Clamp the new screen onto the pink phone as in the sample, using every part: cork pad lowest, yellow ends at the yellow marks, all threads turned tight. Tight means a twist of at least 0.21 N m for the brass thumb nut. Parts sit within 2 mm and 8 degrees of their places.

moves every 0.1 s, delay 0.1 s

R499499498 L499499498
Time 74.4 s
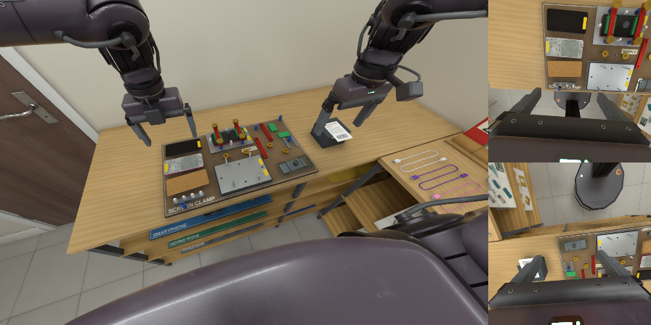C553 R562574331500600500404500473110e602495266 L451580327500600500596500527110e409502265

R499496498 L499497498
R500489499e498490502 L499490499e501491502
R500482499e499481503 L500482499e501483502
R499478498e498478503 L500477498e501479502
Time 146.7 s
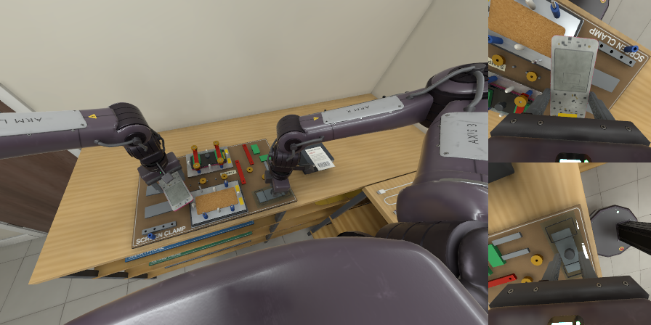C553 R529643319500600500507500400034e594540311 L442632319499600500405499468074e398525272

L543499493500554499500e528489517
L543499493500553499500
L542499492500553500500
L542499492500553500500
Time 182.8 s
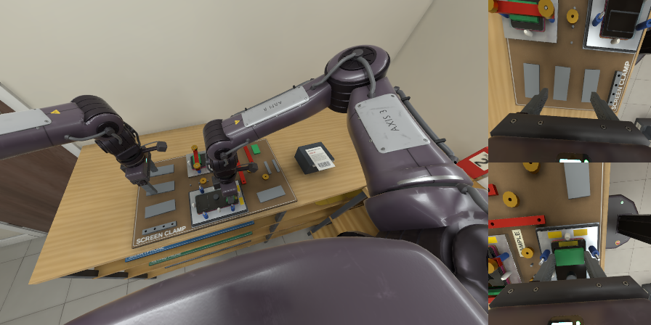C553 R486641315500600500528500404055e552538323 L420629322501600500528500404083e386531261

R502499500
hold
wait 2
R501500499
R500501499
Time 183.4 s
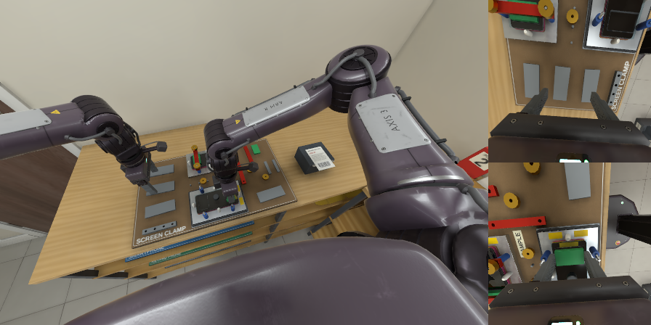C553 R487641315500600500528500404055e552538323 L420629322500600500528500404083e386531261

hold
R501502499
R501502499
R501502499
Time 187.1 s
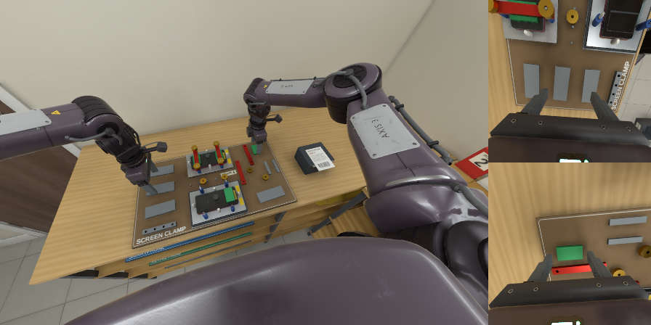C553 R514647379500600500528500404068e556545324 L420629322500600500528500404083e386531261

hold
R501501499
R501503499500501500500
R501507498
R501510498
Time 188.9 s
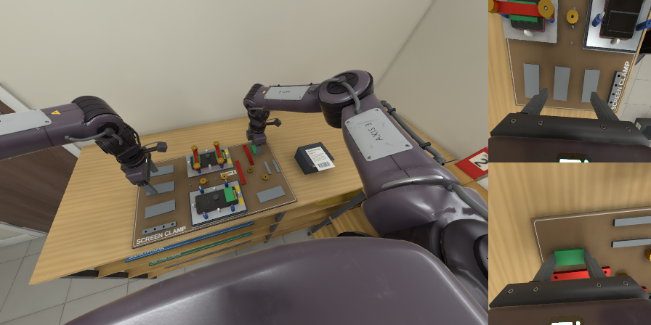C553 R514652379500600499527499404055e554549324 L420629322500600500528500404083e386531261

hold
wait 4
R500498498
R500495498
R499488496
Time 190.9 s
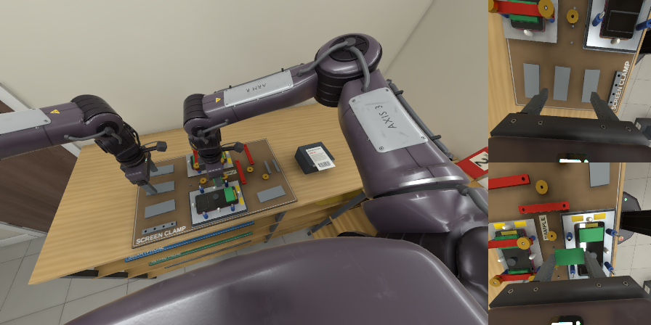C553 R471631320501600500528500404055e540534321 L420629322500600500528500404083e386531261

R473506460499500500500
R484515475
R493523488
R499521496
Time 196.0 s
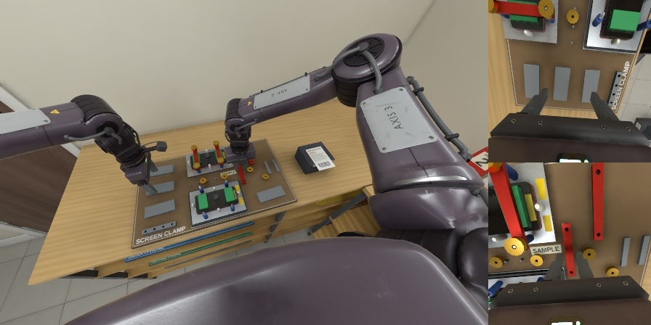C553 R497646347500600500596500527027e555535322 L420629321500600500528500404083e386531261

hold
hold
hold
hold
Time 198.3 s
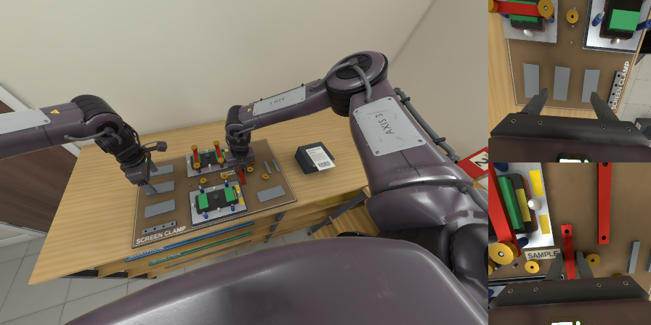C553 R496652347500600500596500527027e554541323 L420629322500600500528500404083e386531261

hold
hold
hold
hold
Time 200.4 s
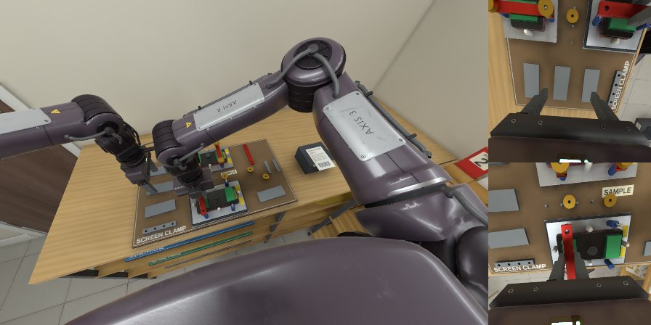C553 R463635308500600499596500528017e530534318 L420629322500600500528500404083e387531261

hold
hold
R501500499
R501501499
R501502499
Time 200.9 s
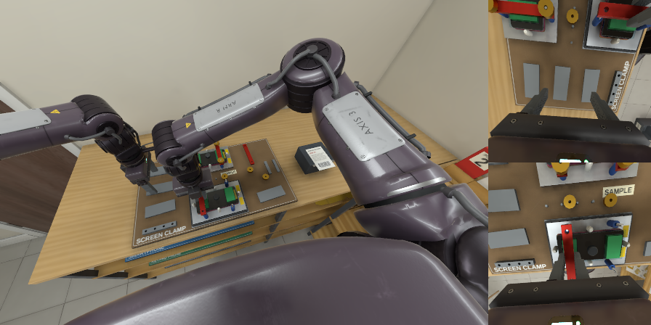C553 R462635308500600499596500528017e529535318 L420629322501600500528500404083e387531261

R501502499
R501503499
R502504499
R502503500
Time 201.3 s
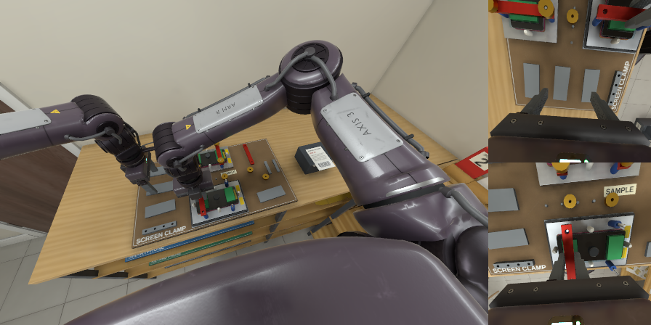C553 R462636308500600499596500528017e529536319 L420629322501600500528500404083e387531261

R501503500501500500500
R501503499
R501503499
R502503500
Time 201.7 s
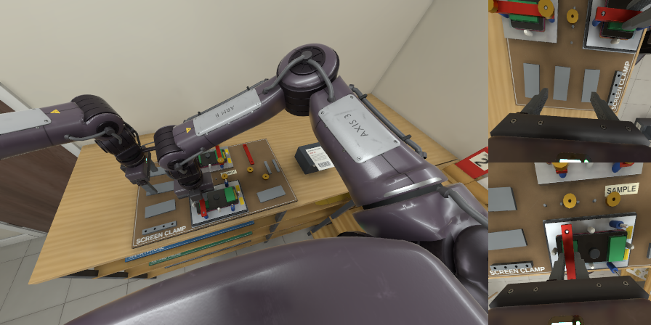C553 R462638308500600500596500528017e528537318 L420629322501600500528500404083e387531261

R502504501
R502503500
R500501498
hold
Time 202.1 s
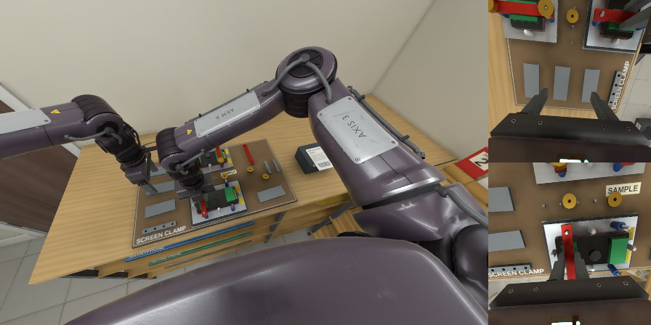C553 R462640309500600500596500528017e528537319 L420629322500600500528500404083e386531261

R502501498
hold
R502499500
R500499500
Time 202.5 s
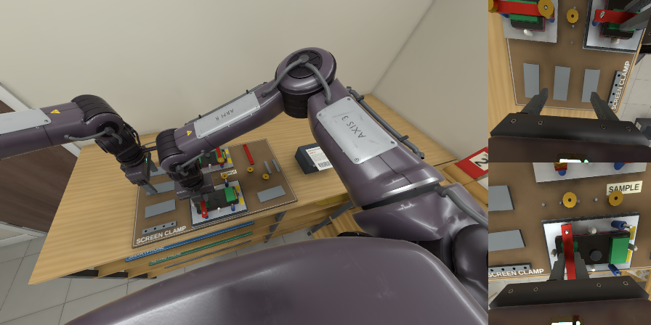C553 R463640308500600500596500528017e528538319 L420629322501600500528500404083e387531261

R500500499
R501500497
R502501499
R502501500
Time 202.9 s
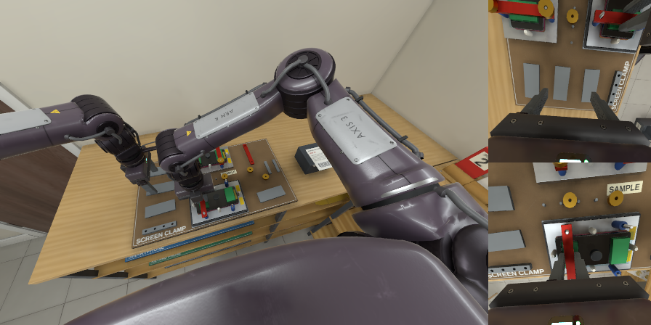C553 R462640308500600500596500528017e528538318 L420629322501600500528500404083e387531261

R502501500
hold
hold
R501500499500500500510
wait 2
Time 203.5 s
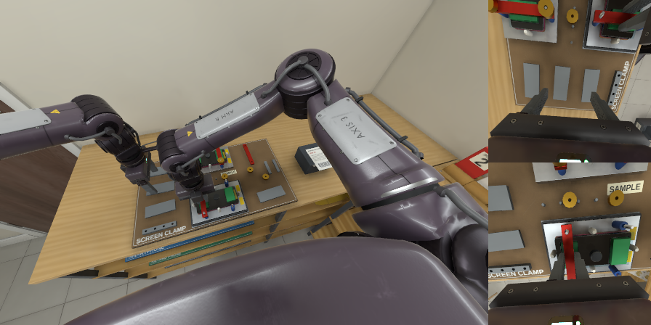C553 R462641308500600500596500528017e528538319 L420629322501600500528500404083e386531261

hold
hold
hold
R501496500
R502491500
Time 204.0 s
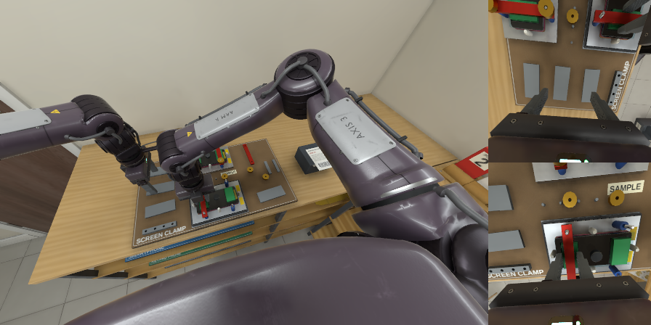C553 R462641308500600500596500528027e528538319 L420629322501600500528500404083e387531261

R505485504
R510478512
R518479525500500500503
R528489538e527489505
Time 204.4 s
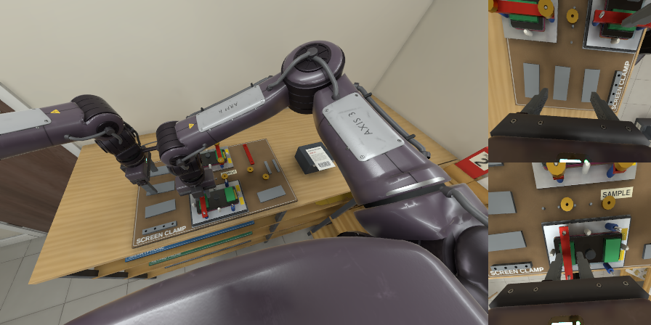C553 R465633313500600500596500528027e534533320 L420629322501600500528500404083e387531261

R535497549500499500500e531492505
R538501554e529496504
R540505557
R540510557500499500500
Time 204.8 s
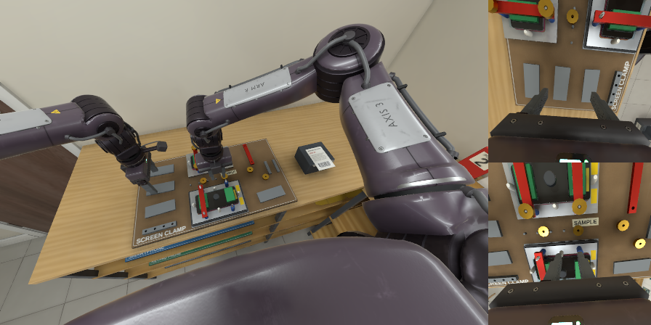C553 R480633335500600500596500529030e547531321 L420629322500600500528500404083e386531261

R540517556
R539522556
R536521551e505522504
R530518542501499501500e503525504
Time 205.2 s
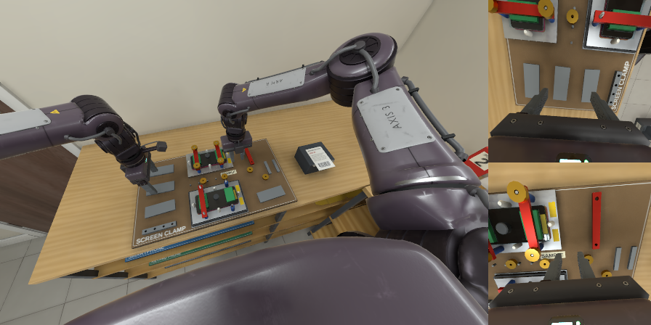C553 R497641361500600499596500529030e553537323 L420629322500600500528500404083e386531261

R521514528e499521503
R512507515501500500500e495513501
R505502505e494509500
hold
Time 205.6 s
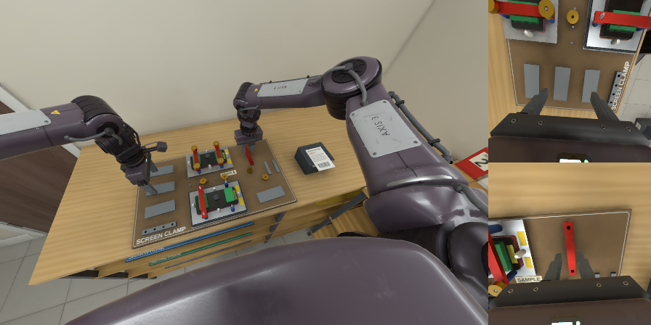C553 R505646372500600499595500530030e553543323 L420628321500600500528500404083e386531260

R501499499
hold
hold
hold
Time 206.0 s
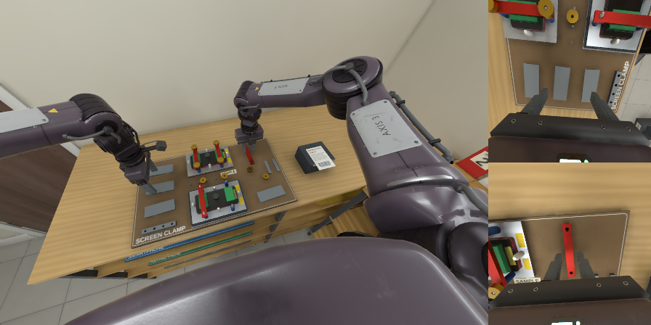C553 R506646372500600500595500530030e554543324 L420628322500600500528500404083e386531261

R500498498
hold
R500501499
R500505499
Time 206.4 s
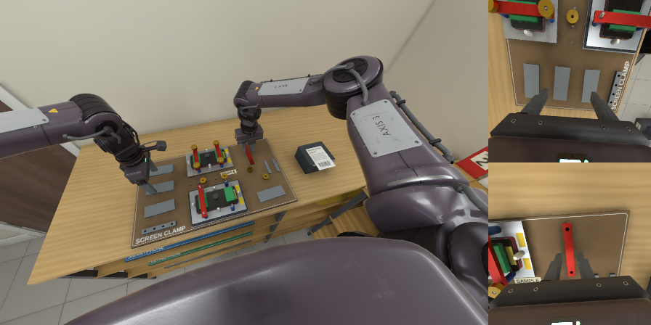C553 R505646372500600500595500530030e554543324 L420628322500600500528500404083e386531261

R501510499
R501513499
R501510499
R501505498
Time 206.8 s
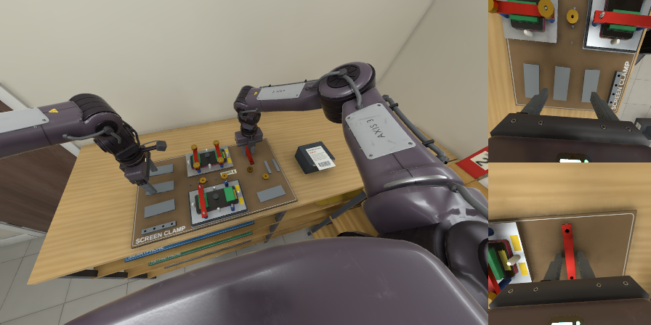C553 R505651372500600500595500530030e552546324 L420628322500600500528500404083e386531260

R501502498
hold
hold
R500499499500500500470
hold
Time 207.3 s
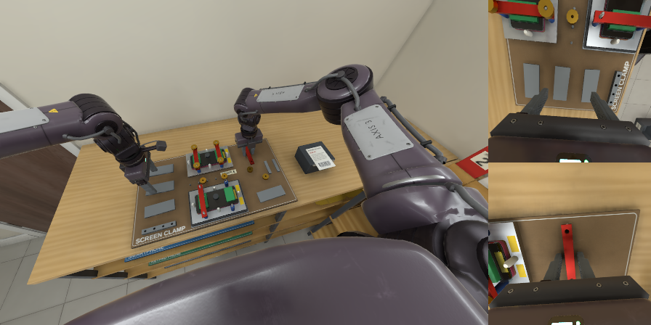C553 R505651372500600500595500530030e552546324 L420628322500600500528500404083e386531261

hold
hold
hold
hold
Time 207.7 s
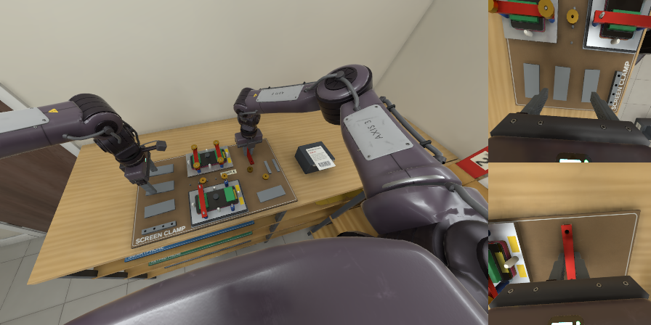C553 R505651372500600500595500530017e552546324 L420628322500600500528500404083e386531261

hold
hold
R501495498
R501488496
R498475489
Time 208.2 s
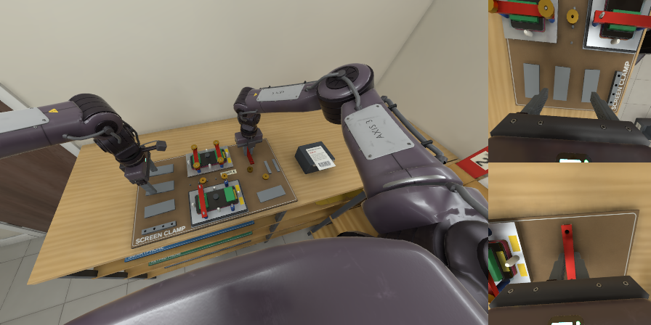C553 R505649371500600500595500530017e553545324 L420628321500600500528500404083e386531260

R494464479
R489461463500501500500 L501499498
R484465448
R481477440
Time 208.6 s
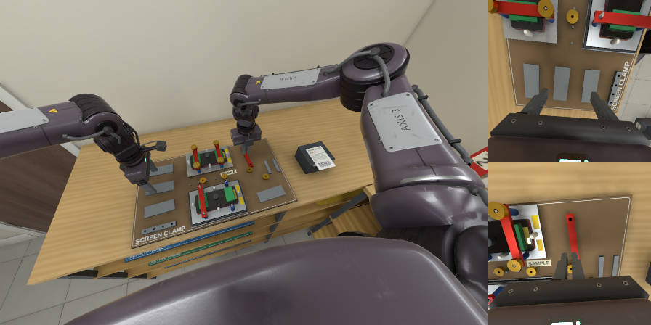C553 R500633356499600501596500529000e561535322 L420628321500600500528500404083e386531260

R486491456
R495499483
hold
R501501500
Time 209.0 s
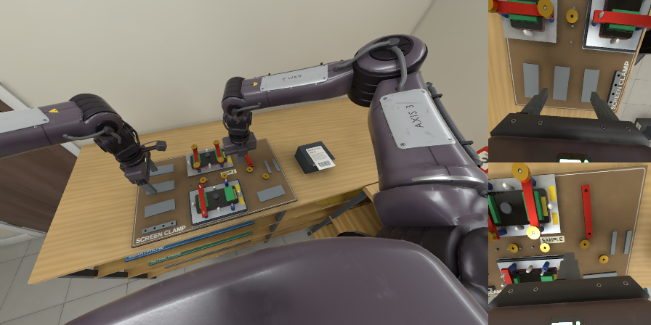C553 R496631346500600500596500529000e562534322 L420628322501600500528500404083e386531261

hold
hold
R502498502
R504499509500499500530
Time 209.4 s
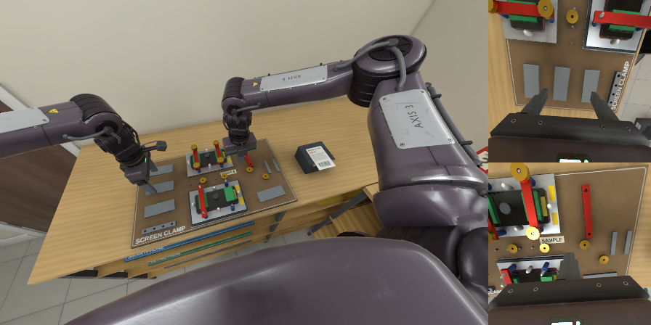C553 R496631346500600500596500529000e562534322 L420628322500600500528500404083e386531261

R508508522500498500500
R511518534500497500500
R513526540500497500500
R513529538500497500500
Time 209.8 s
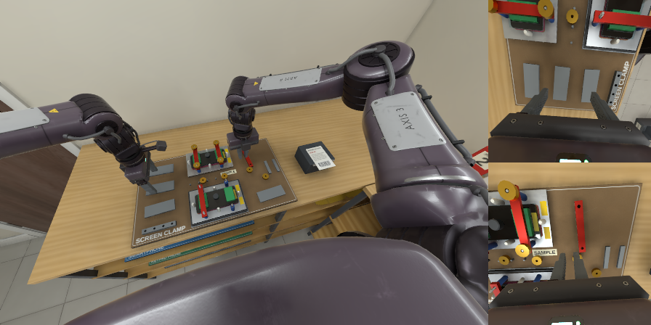C553 R500638360500600499594500533029e558538323 L420628322500600500528500404083e386531261

R510522525
R505512512501499500500
R502504504
hold
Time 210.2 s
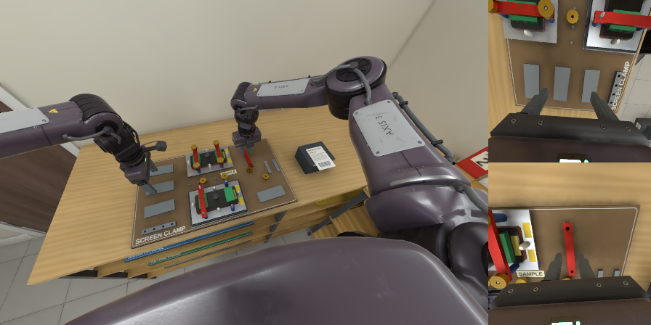C553 R503645367500600500594500535030e555543323 L420628321500600500528500404083e386531260

hold
hold
R501499499
R501499499
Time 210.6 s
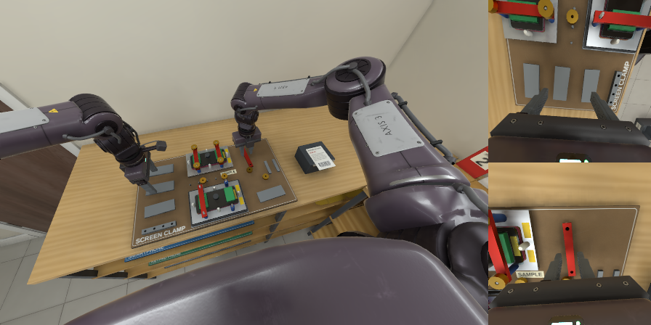C553 R503645367500600500594500535030e555543323 L420628322500600500528500404083e386531260

R501501499
R501505499
R501510499
R501513499
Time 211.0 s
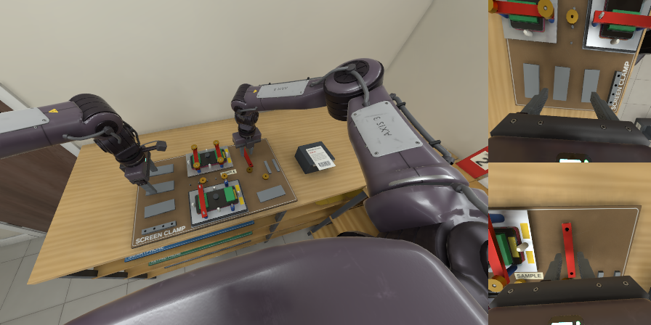C553 R503648368500600500594500535030e554544324 L420628322500600500528500404083e386531261

R500510499
R501506499
R501502499
hold
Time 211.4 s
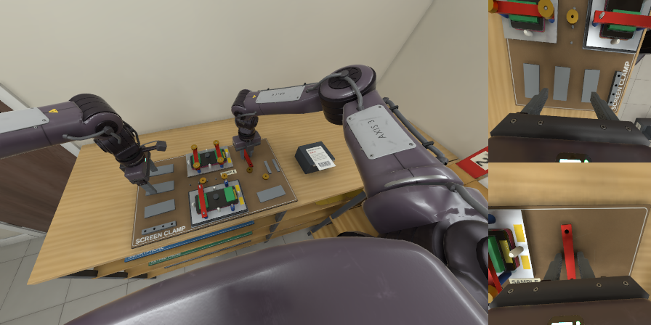C553 R503651368500600500594500535030e553546324 L420628321500600500528500404083e386531260

R501499498501499501470
hold
R501499499500500500500
hold
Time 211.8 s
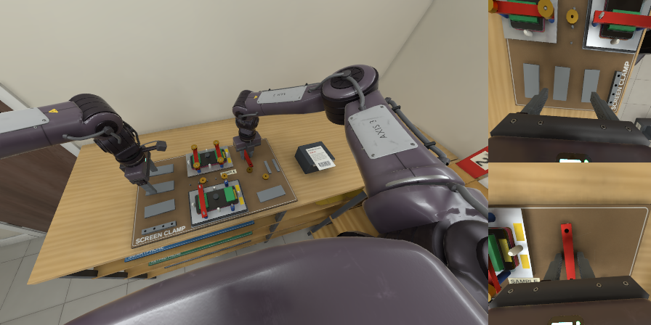C553 R503651368500600500593500536030e554546324 L420628321500600500528500404083e386531261

hold
hold
hold
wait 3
R501495499
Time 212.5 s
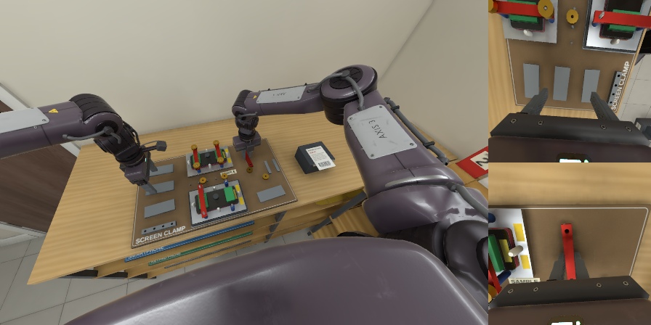C553 R503651368500600500593500536017e554546324 L420628321500600500528500404083e386531261

R500488499
R499474496
R498462489500501500500
R494459475e509477497
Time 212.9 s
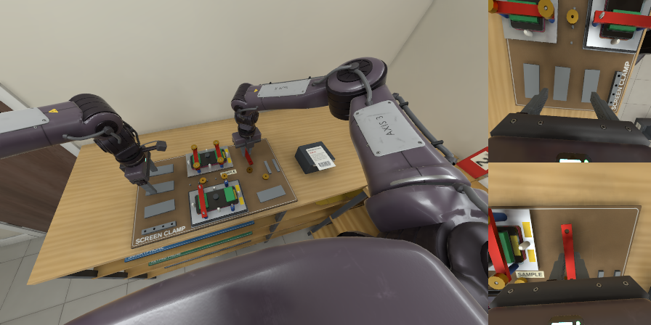C553 R502641366500600501594500535017e557540323 L420628321500600500528500404083e386531260

R489465460500502500500e509479496
R484479446e507487497
R481491436499502500500e501496499
R479497433499503500500
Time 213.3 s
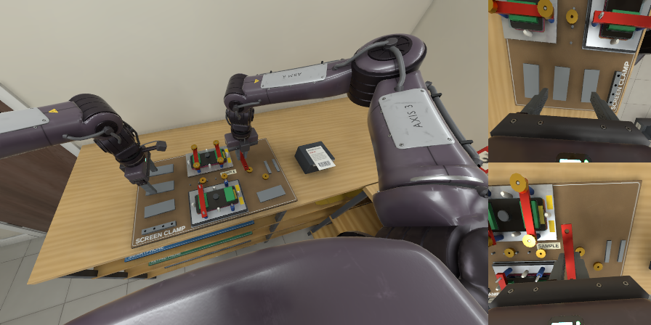C553 R494631340500600501595500532017e561533322 L420628322500600500528500404083e386531261

R479500434500503500500
R482501443500503500500
R487503454
R492506471499501500500
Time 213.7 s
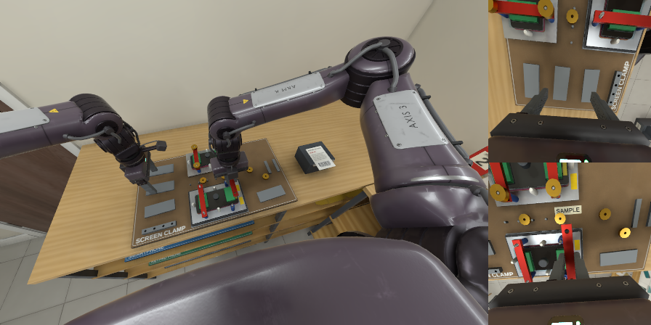C553 R488631319500600501596500528017e556535323 L420628322501600500528500404083e386531261

R496509485
hold
R501501499
hold
